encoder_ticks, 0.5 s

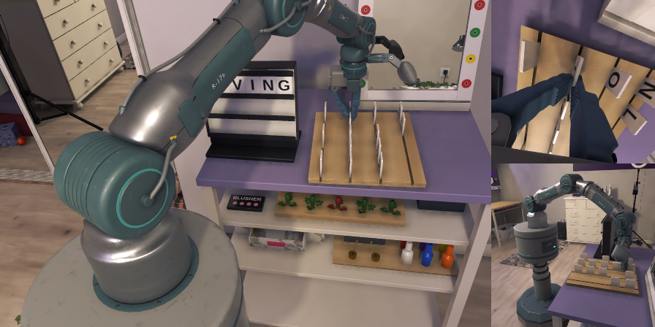R joints 1 64 56 3 56 151, 775 -6 43, 6 4 -100, 45 -89 0, 3. Torso joints 162. Camera -179 -437 638, 60 54 -58, 61 -79 -11
2062,2777,2690,2079,2681,3762,3,162

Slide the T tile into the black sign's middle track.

2062,2745,2703,2081,2696,3750,0,162
